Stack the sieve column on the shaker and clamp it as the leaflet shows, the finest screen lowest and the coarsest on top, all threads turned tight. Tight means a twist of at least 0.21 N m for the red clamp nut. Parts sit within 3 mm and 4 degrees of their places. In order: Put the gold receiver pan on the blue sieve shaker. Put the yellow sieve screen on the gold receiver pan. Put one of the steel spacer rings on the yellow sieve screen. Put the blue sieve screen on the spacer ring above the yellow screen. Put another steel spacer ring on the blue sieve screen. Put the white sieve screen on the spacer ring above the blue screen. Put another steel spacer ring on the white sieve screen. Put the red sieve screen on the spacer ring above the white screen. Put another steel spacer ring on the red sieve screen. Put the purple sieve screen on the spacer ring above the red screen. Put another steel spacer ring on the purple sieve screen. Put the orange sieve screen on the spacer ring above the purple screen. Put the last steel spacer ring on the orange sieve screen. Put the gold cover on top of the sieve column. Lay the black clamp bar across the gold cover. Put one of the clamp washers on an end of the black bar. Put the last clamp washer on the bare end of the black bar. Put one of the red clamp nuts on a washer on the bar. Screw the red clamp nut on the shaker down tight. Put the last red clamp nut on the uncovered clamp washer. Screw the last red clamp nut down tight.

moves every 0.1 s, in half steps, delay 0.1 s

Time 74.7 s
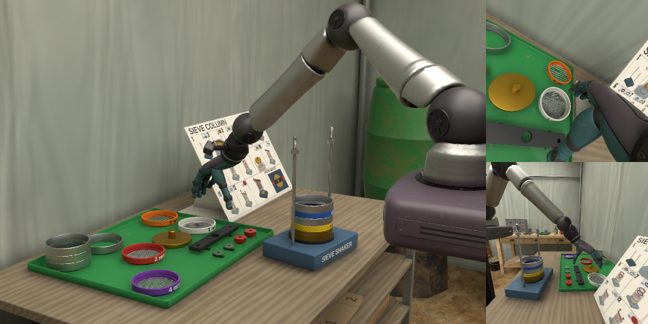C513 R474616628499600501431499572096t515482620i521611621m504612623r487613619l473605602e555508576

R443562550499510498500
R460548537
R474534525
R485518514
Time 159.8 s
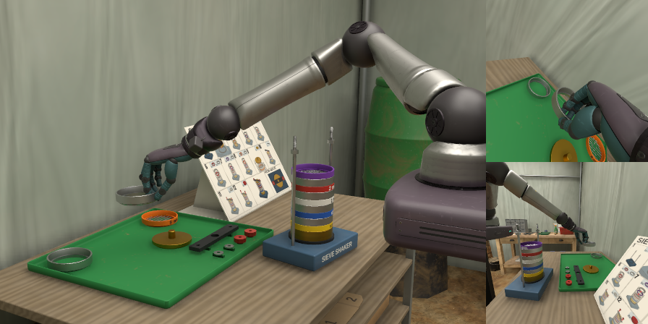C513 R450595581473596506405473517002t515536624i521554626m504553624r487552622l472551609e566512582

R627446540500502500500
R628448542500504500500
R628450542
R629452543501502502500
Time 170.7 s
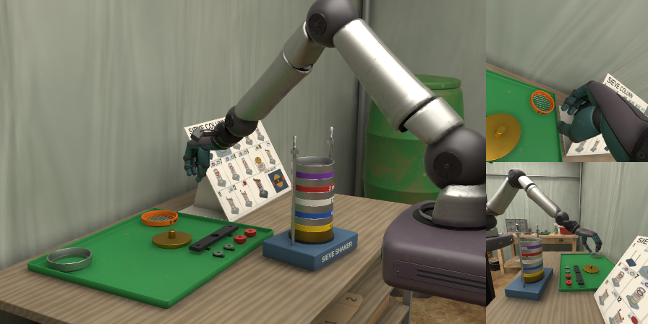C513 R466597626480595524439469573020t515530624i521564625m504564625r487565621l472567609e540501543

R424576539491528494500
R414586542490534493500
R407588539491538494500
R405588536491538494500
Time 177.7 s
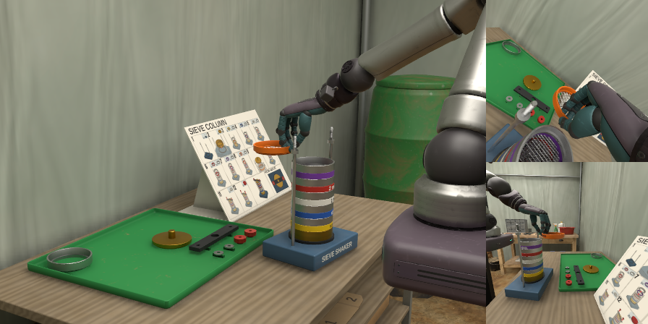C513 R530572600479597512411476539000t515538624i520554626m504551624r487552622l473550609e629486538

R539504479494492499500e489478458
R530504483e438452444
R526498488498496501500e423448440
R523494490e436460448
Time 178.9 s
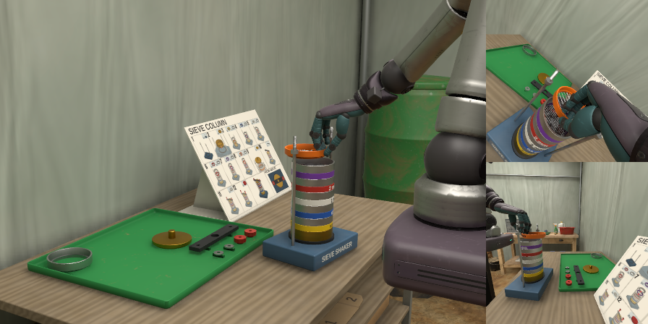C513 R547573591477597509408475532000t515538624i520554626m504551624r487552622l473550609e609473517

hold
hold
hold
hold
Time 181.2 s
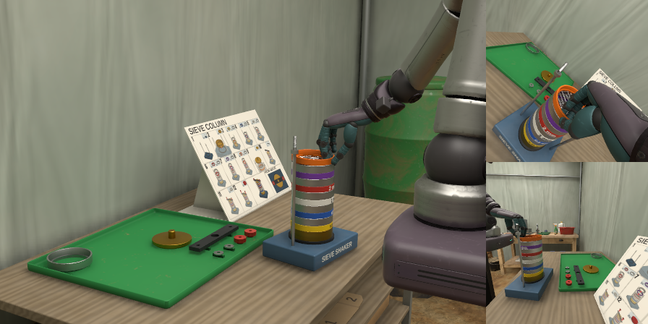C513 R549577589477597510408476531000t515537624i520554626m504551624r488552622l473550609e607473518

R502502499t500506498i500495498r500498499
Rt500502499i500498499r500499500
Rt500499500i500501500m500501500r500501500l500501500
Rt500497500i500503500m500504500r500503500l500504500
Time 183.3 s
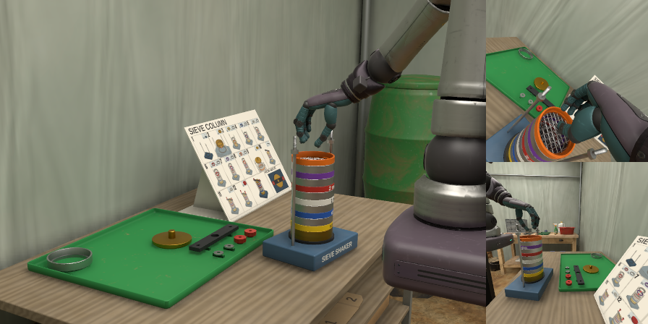C513 R536566593478597510409476533020t515529624i521564625m504564625r487564622l473567609e599472515

R358506496501514502500
R359514488501516502500
R358522481501516502500
R362528476501516502500
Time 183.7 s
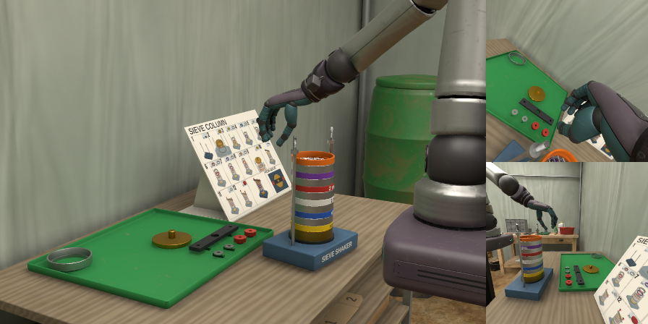C513 R513566594478597511411476539020t515529624i521564625m504564625r487564622l473567609e598473525

R368534474501516502500
R378536474501514502500
R384538472501514502500
R387540469501514502500
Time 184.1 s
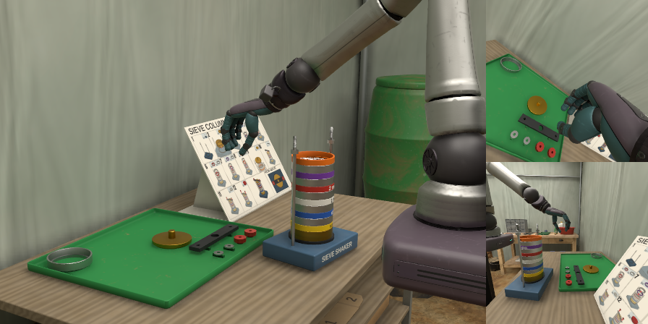C513 R492571590479597513415475547020t515529624i521564625m504564625r487565622l473567609e587476533

R386544468501514502500e372524478
R382550466501514502500
R378554464501514502500
R376560460501514502500
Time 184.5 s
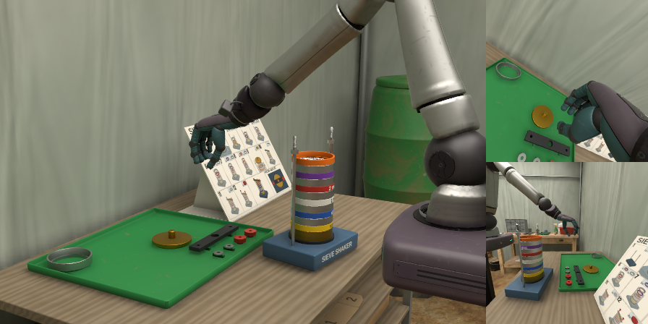C513 R472580585480597514420475555020t515529624i521564625m504564625r487565622l473567609e561481530

R380562460501514502500
R389560461500514500500
R397558465503514500500
R397558465503512500500
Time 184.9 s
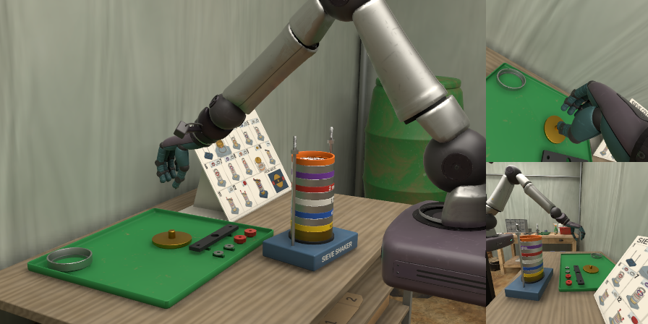C513 R455589581481597515424476560020t515529624i521564625m504564625r487565622l473567609e543489520

R390558462504512502500
R385560459502514503500
R381560457502514503500
R383564457502514503500
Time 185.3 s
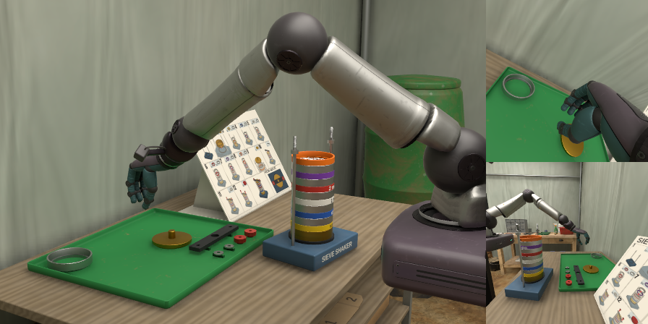C513 R435601575482597517430475567020t515529624i521564625m504564625r487565622l473567609e517521489

R386572458502514503500
R390578460501512502500
R395580459501510502500
R407576465501508502500
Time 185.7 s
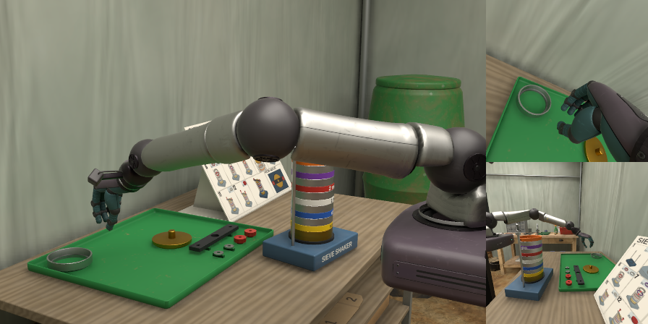C513 R417612568483597519434474571020t515529624i521564625m504564625r487565622l473567609e509551484

R422568469
R443552477
R464538485
R481522492
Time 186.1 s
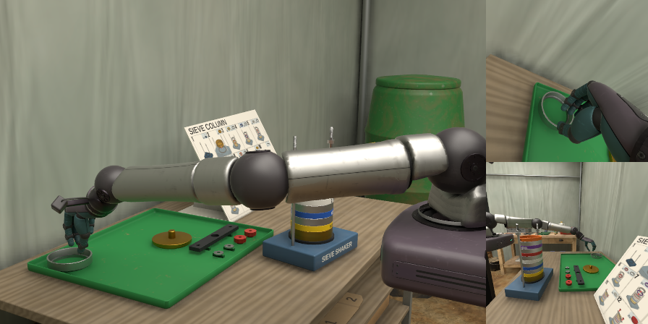C513 R404623563483596520437474573020t515529624i521564625m504564625r487565622l473567609e508566491

hold
hold
hold
hold
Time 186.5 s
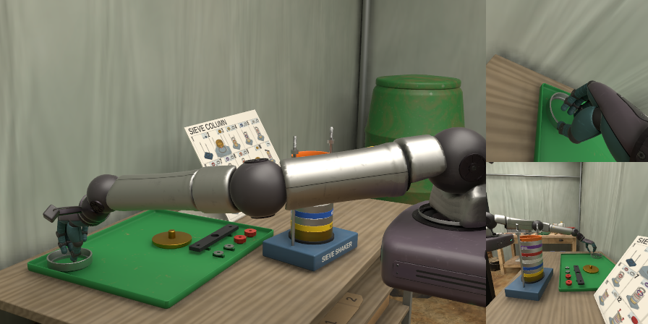C513 R402625563483596520437474573020t515529624i521564625m504564625r487565622l473567609e508567492

R503498500
hold
R506496501
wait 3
R504504502
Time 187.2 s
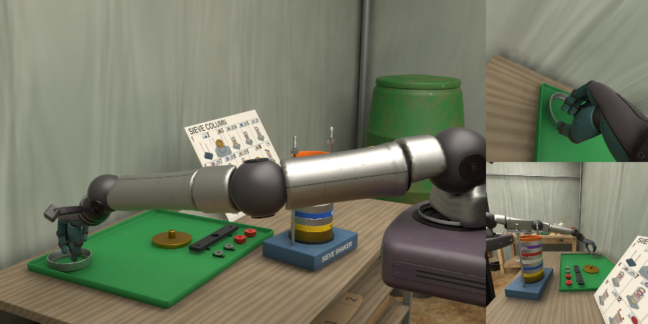C513 R403625563483596520437474573020t515529624i521564625m504564625r487565622l473567609e508567492

R504512502
R504524502
R507532502
R507534502
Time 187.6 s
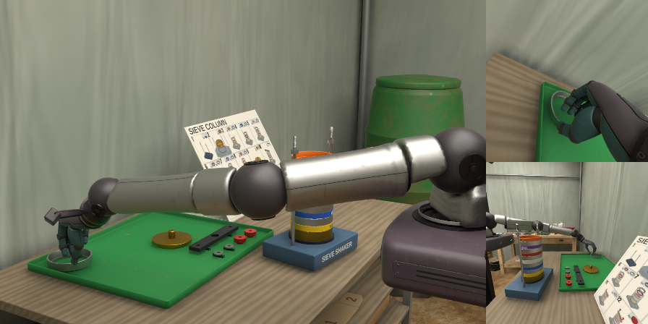C513 R403628563483596520437473573020t515529624i521564625m504564625r487565622l473567609e508569492

R506528501
hold
hold
R504500502
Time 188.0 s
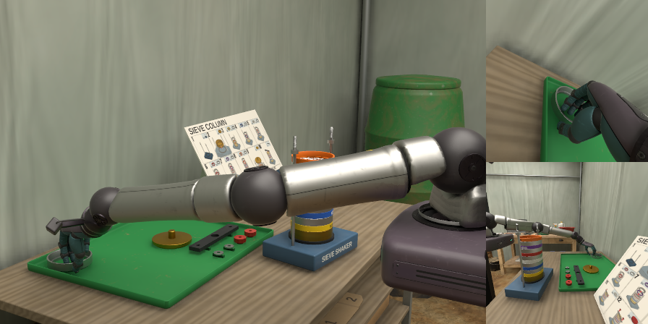C513 R403632563483596520437474573020t515529624i521564625m504564625r487565622l473567609e508571493

Rt500504500i500495500m500496500r500494500l500496500
hold
Rt500504501i500494500m500496501r500494500l500496500
Rt500503501i500494500m500496501r500494500l500496500
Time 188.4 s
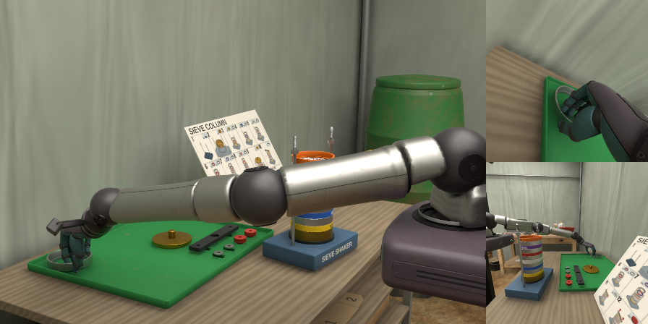C513 R403632563483596520437474573012t515533624i521559626m504560625r487559622l473563609e508571493

R503498500t500504500i500494500m500495500r500494500l500496500
Rt500506500i500494500m500494500r500494500l500496500
Rt500506500m500494500l500496500
Rt500503499m500499500l500493500
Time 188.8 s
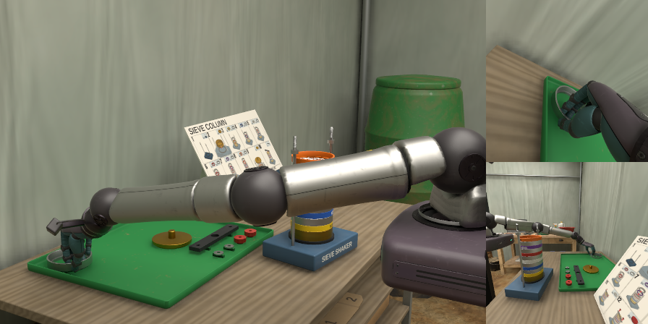C513 R403632563483596520437473573003t515536626i522554627m504554626r487553623l472558609e508571493

Rt500507497i499495498m500500499r501497499l500492500
Rt501511496i499492497m500500499
R503498500t501513495m500499498r501497499
R503490500
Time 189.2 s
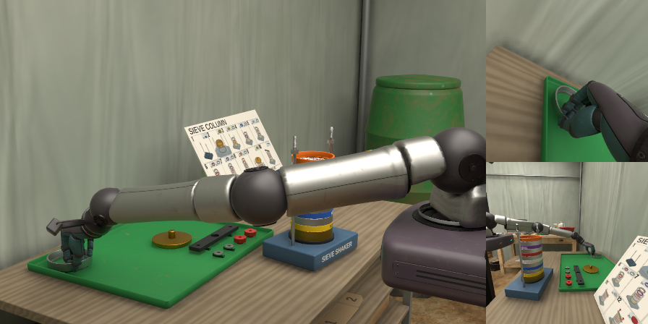C513 R403632563483596520437474573001t516537624i521553626m504553624r488552622l472550609e508571493

R503478500t500513496i499492497m500498499r500497498l500499500
R503462500t500512496
R503448500e498478491
R503448500
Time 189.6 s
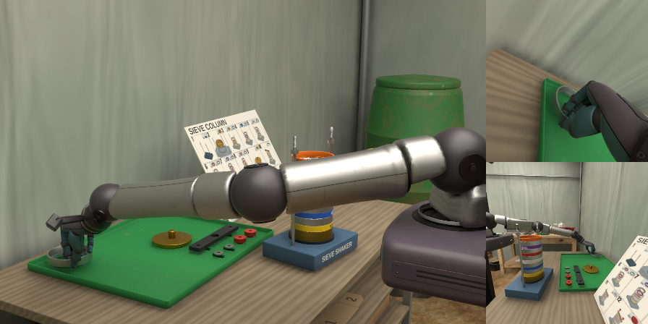C513 R403628563483596520437474573000t516537624i520553626m504551624r487552622l472549609e508568492

R503458500
R503472500
hold
hold
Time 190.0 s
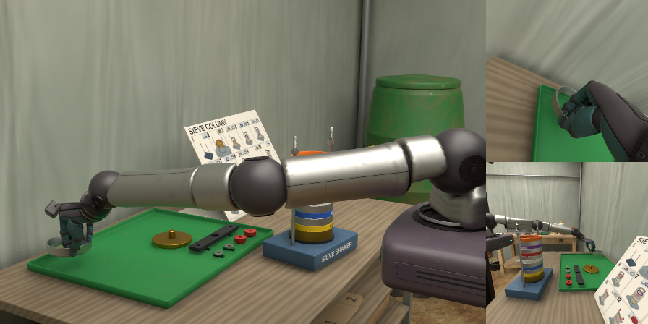C513 R403623563483596520437474573000t516537624i520553626m504551624r487552622l472549609e508566491

hold
hold
R512488503
R525478506
R549462516500498500500t499512496r500498499
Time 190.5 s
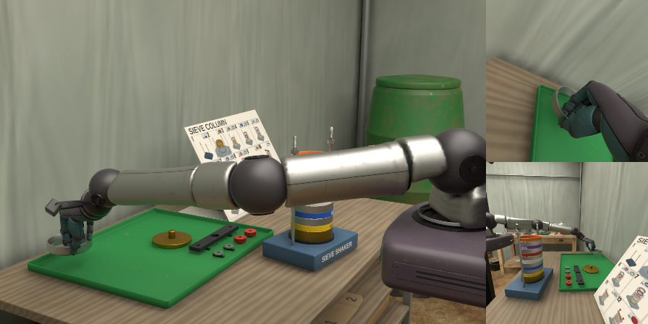C513 R404622563483596520437474573000t516537624i520553626m504551624r487552622l472549609e508566490

R574450522500496500500
R600440530500492500500
R615440534500488500500
R622444536499486498500e534314515
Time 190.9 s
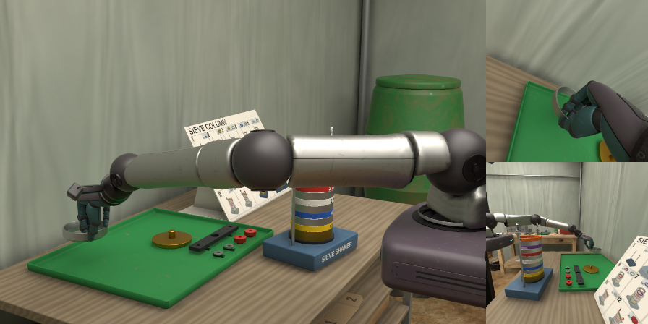C513 R415614567482596519435473571000t515537624i520553626m504551624r487552622l472549609e509554484

R621450535500482497500e548294564
R606458528500484497500
R587470520500486497500
R568474511500488497500
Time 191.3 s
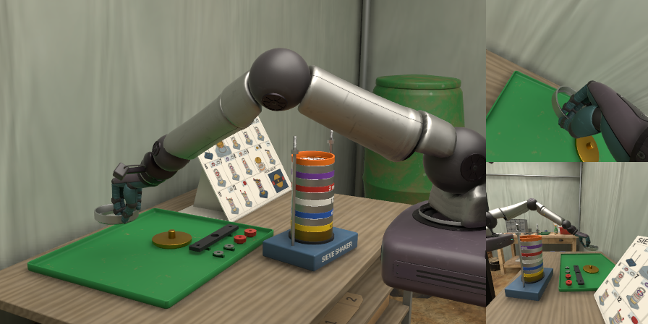C513 R434606573480596517429474565000t515537624i520553626m504551624r487552622l472549609e518515496

R557472510502488499500
R552468509502488499500
R565462514501486502500t498511497r501497499
R587454520500482500500
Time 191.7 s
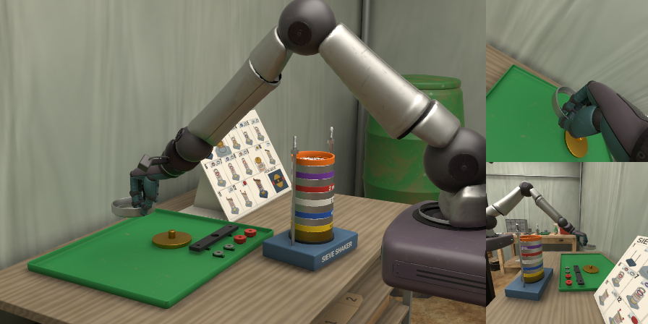C513 R442602575480597517426474561000t515537624i520553626m504551624r487552622l472549609e528502515

R610446530500478500500
R622440534501476502500
R625440534501476502500
R625442534498476501500
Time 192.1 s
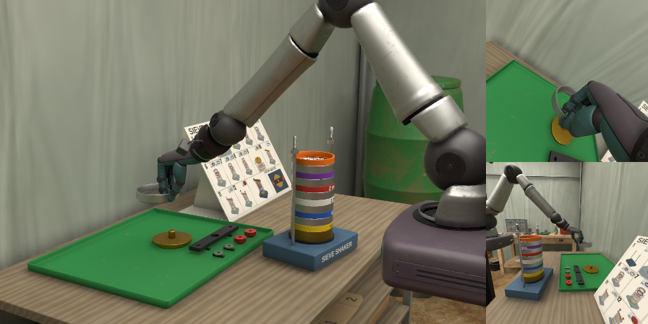C513 R458595580479596515419474553000t515537625i520553626m504551624r487553622l472549609e547490533

R624444532500476500500
R624448532500478500500
R621450532500478500500
R619450533498478501500
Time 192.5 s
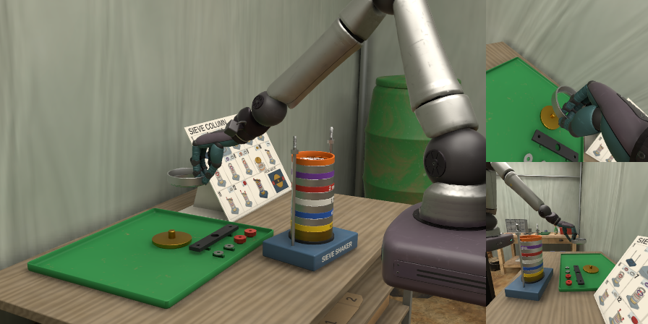C513 R480585585476596513413473541000t515537625i520553626m504551624r487553622l472549609e579484548

R622450534498478501500
R625448534498478501500
R631446535500478500500
R632446534500478500500
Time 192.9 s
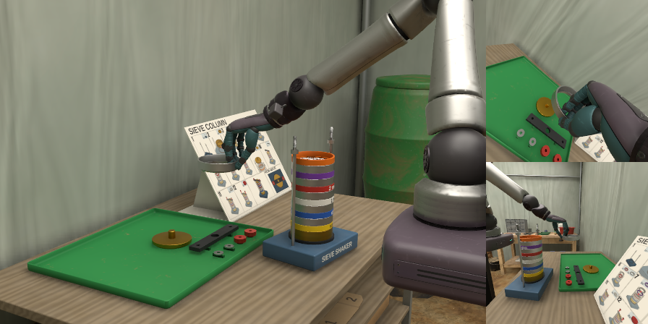C513 R496578590475596510409473531000t515537625i520553626m504551624r487553622l472549609e599485552

R634446532500476500500e656540486
R634448530498476501500e645544477
R632450526498476501500
R623456521498480501500
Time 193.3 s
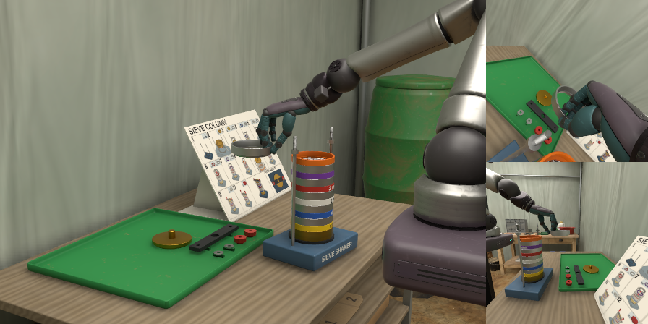C513 R520569596474596507405473518000t515537625i520553626m504551624r487553622l472549609e630492550

R612462516498482501500e586530461
R598474507496484498500e527482442
R578486497494488499500e449428418
R558488494498494501500e406404410
